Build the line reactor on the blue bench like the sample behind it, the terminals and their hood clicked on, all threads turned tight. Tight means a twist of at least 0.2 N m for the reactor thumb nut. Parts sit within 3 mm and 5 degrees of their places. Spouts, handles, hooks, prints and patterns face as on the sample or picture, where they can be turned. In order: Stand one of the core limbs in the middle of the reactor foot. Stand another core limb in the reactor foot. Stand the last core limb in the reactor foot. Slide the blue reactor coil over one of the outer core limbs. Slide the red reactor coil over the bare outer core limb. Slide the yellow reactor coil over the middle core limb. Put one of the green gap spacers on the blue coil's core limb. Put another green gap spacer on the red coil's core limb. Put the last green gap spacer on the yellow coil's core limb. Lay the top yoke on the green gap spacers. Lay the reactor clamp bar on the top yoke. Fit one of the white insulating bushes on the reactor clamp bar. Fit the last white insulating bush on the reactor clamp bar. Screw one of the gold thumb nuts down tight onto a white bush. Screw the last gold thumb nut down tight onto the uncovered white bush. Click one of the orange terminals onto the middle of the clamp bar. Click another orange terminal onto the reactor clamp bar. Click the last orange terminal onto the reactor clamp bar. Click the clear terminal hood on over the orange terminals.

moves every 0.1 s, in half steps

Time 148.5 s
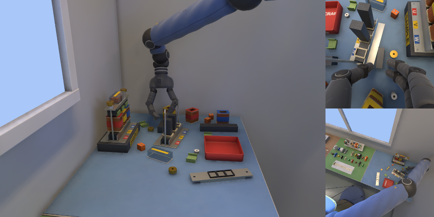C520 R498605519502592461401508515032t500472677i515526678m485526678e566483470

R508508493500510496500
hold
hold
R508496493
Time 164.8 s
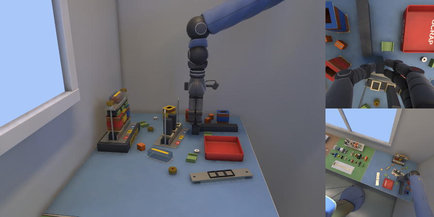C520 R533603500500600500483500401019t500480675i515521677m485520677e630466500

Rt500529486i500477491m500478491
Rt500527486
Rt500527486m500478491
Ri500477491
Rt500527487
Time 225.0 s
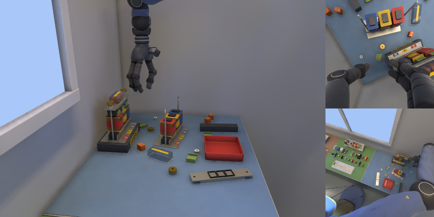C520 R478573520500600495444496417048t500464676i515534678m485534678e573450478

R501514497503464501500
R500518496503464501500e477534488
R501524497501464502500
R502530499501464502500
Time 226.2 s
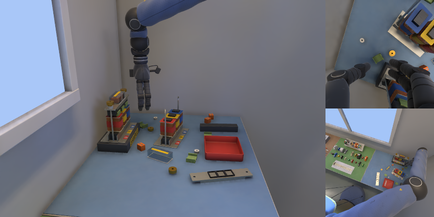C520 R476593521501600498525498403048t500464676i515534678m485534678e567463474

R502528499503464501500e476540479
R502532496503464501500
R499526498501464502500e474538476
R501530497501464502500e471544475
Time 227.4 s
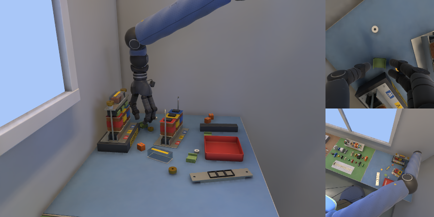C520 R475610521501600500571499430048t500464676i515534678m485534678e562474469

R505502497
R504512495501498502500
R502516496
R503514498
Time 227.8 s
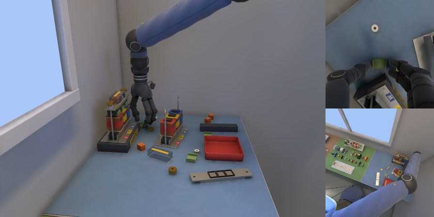C520 R475612521501600500572500431048t500464676i515534678m485534678e562476469

R504510495
R504506495
hold
hold
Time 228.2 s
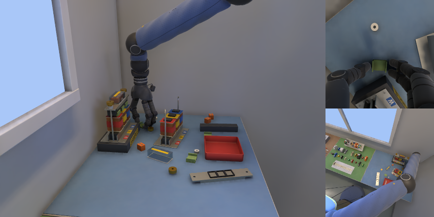C520 R475615521501600500572500431048t500464676i515534678m485534678e561478468

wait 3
R505496497
hold
hold
R504496495t500501500i500498500m500498500
Rt500505500i500495500m500495500
Ri500495500
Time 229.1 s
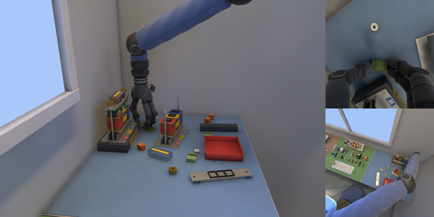C520 R475615521500600500572500431042t500467676i515531678m485531678e562478468

Rt500505500i500495500m500495500
Rt500504499i500496499m500496499
Rt500514496i500489497m500489497
Rt500522492i500483495m500483495
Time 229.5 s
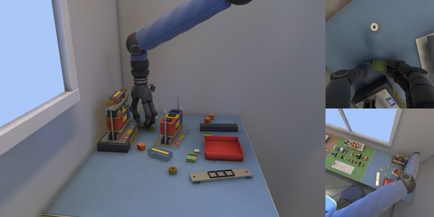C520 R475615521500600500572500431035t500471676i515528678m485528678e562478468

Rm500485495
Rt500519494m500485496
Rt500517494i500486496m500487496
Rt500516495i500487496m500488497
R505494497t500514496i500488497m500489497
R509478495500498500500
R514456492500496500500i500489497
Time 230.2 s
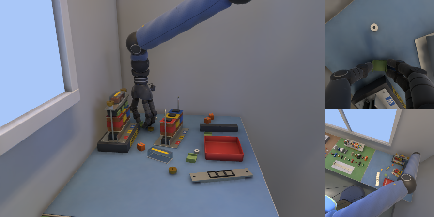C520 R476613521500600500573500431035t500471676i515528678m485528678e563476470

R533436485500492500500t500513496m500490497
R552424478500486500500i500490497
R563420477499482498500
R564422474499480498500m500491498
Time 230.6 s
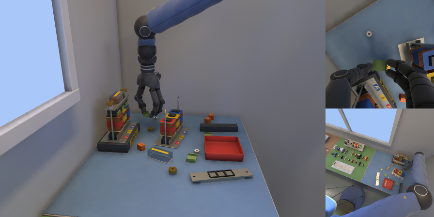C520 R485598517500600501579500439035t500471676i515528678m485528677e578461482

R564424471499478498500
R563426472499478498500e571470537
R565426473499480498500e573480533
R570430473498480497500
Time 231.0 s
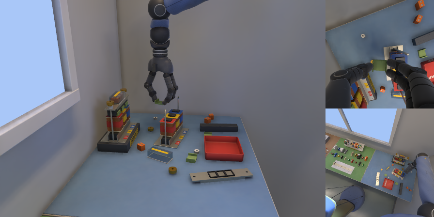C520 R498582511500600501588501452035t500471676i515528678m485528678e598451491

R570468473498478497500
R567516472499478498500
R550544478499484498500
R528548488497492499500
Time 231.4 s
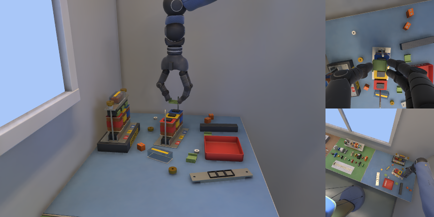C520 R511582506500600501594500465035t500471676i515528678m485528678e611451496

R512532493
hold
R505496497500500500500t500512497
hold
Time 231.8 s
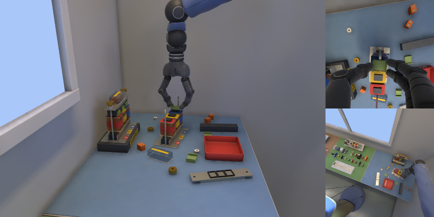C520 R513588506501600500594500467035t500471676i515528678m485528678e611453496

R503496498i500491498
R501502497505500501500
R501508497513502502500
R500510496511504503500t500510497i500492498m500492498
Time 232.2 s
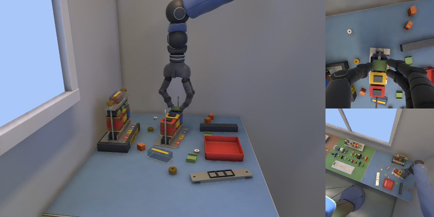C520 R513589506500600505594502466035t500471676i515528678m485528678e611454496

R500508496m500493498
R502504496t500509497
R503502498i500493498
R503500498t500510497
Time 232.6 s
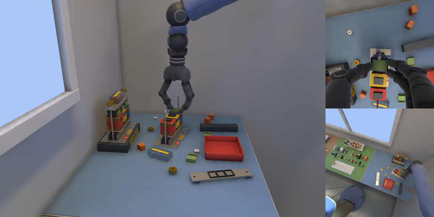C520 R513591506499600506594503465035t500470676i515528678m485528678e611454496

Rt500511497i500492498
Rt500513496i500491498m500492498
hold
Rt500512497i500492498
Rt500505499i500496499m500497499
R503496498t500499500i500501500m500501500
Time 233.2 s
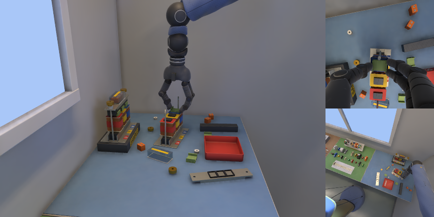C520 R513591506499600506594503465036t500469677i515528678m485528677e611454496

R503494498t500498500i500502500m500502500
R502492496t500497500i500503500m500503500
R501484497t500497500i500504500m500504500
R501476497
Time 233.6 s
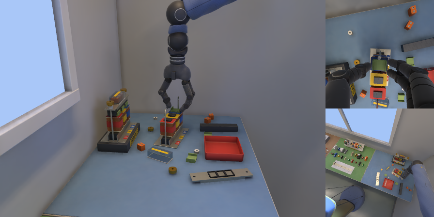C520 R513589506499600506594503465043t500466677i515531678m485531677e612454496

R503476489502494499500i500503500m500503500e497488499
R506480478502484499500i500502500e497488499
R507484465499476498500
R510492459498470497500
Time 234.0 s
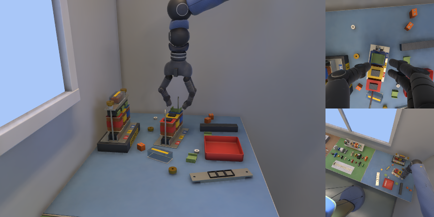C520 R514586500499600506598502479046t500465677i515533678m485533678e613451496

R511498456498466497500
R510498454499464498500
R510500454499464498500
R512500453499466498500
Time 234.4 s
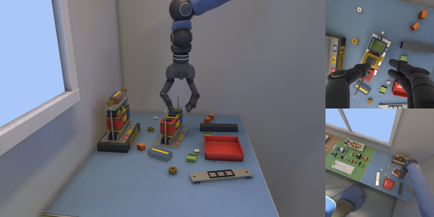C520 R516586491499600505600501506046t500465677i515534678m485533678e614451496

R510498454499466498500e500514500
R511498456499466498500e500516500
R511502456498466497500
R510504454499466498500m500501501
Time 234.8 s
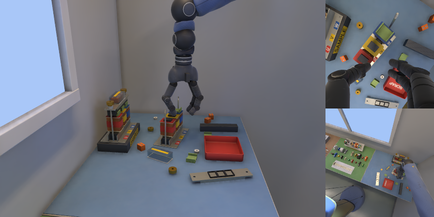C520 R518587483500600504596499529046t500465677i515534678m485533678e614452497

R510512454499466498500
R510516454499466498500
R510520454499466498500
R510524454497466499500
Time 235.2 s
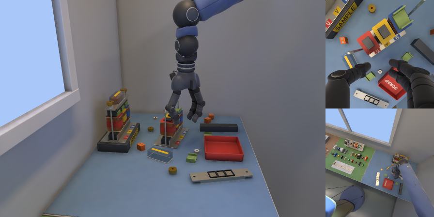C520 R520592472500600504583498556047t500465677i515534678m485535678e612453496

R511524456497466499500
R513526455499466498500
R510526454499466498500
R508524455497464499500
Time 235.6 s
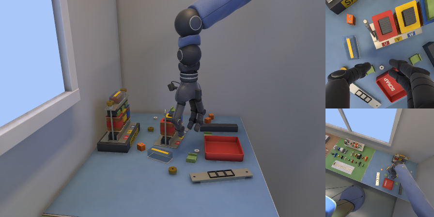C520 R522598462500600502565498576047t500465677i515534678m485535678e608455495

R510524454497464499500
R511526456498466501500
R508526455498468501500e490530494
R511528456497468499500e488528495
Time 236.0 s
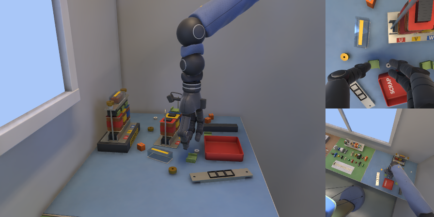C520 R523605453500600501543499590047t500465677i515534678m485535678e605459494

R510528462497470499500
R506526471500478500500
R505518481500488500500
hold
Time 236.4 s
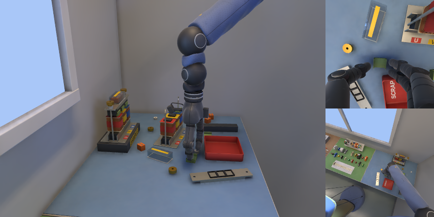C520 R524610447501600500530500596047t500465677i515534678m485535678e601462492

hold
hold
hold
hold
R499498498
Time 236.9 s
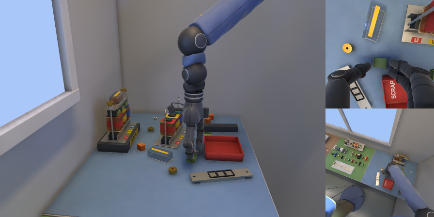C520 R524610448500600500530500595047t500465677i515534678m485535678e601462493

hold
hold
R502504499
R502514499
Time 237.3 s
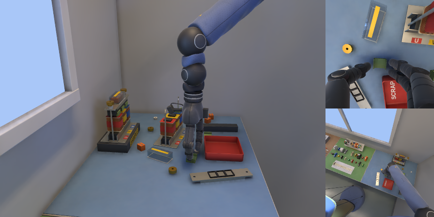C520 R524611448501600500530500595047t500465677i515534678m485535678e601462492

R502516499
R501514497
R501508497
R502504499
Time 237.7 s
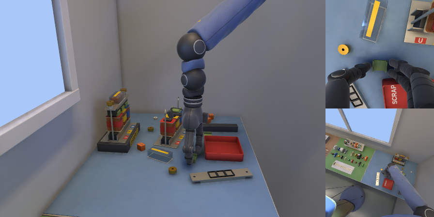C520 R524615448501600500530500595047t500465677i515534678m485535678e600464492

hold
hold
hold
Rt500505500i500495500m500494500
hold
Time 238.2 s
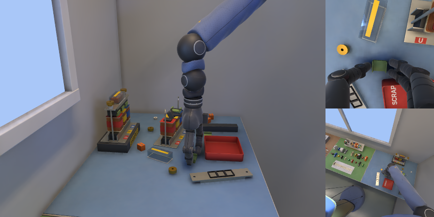C520 R524615448500600500530500595045t500466677i515533678m485534678e600464492

Rt500505500i500495500m500494500
Rt500504499i500497499m500496499
Rt500511496i500492497m500491497
Rt500518494i500487496m500486496
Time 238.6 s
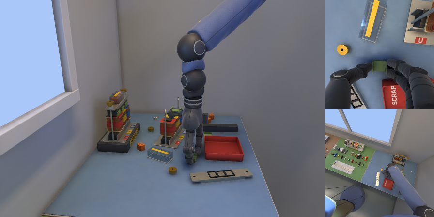C520 R524615448500600500530500595036t500471676i515528677m485528678e600464492

Rm500488496
Ri500487497m500487496
hold
Rt500515495i500488497
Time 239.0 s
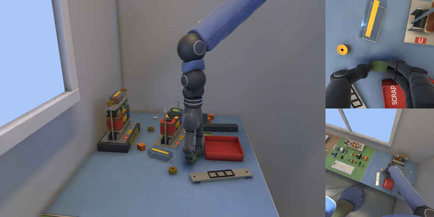C520 R524615448500600500530500595035t500471676i515528678m485528678e600464492

Rm500488497
R502482499500502500500t500514496i500489497m500489497
R499456503500506500500
R493442509500516500500t500513496i500490497
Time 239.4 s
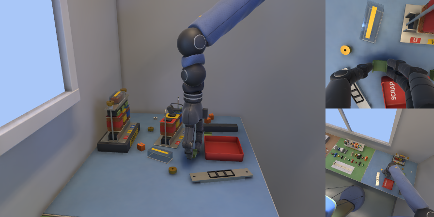C520 R524609449500600500533500594035t500471676i515528678m485528678e602463493

R489442516500528500500m500490497
R485448523500534500500e509482504
R485452525500536500500e507482503
R485456523502536499500
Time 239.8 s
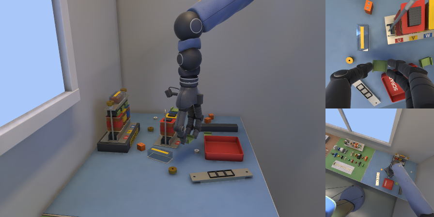C520 R520599454500600500557500582035t500471676i515528678m485528678e605458494

R485458523502536499500
R484456524500536500500
R487456524500536500500
R488456523500536500500
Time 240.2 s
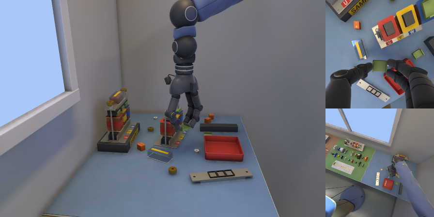C520 R517591459500600500575500566035t500471676i515528678m485528678e608456495

R485456523500534500500
R484456524502534499500
R485456523502536499500
R485458523500536500500e500484500
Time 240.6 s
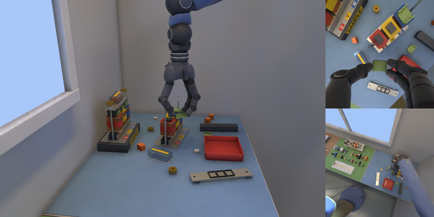C520 R514582465500600500590500543035t500471676i515528678m485528678e609454495

R487458524500536500500e496484498
R485460523502536499500
R487470522502536499500
R484476524500536500500
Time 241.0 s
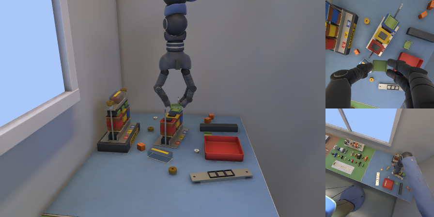C520 R510574471501600500599499516035t500471676i515528678m485528678e609451495

R485486525500536500500
R485496523502536499500
R487508522503534501500
R485524523501534502500
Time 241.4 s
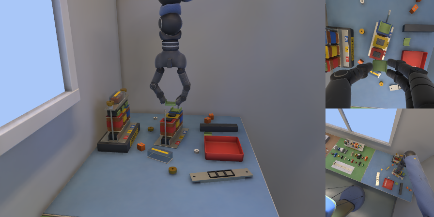C520 R506575478501600500599499485035t500471676i515528678m485528678e607452495

R487544524500536500500
R490556518500530500500
R493558509501516502500e480524493
R499540503501508502500
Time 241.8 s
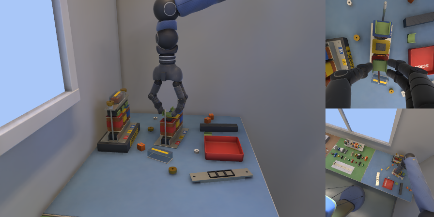C520 R504587482501600500595499468035t500471676i515528678m485528678e603457493

R502512499
R503498498
Rt500490503i500506502m500506502
Rt500488504i500508503m500508503
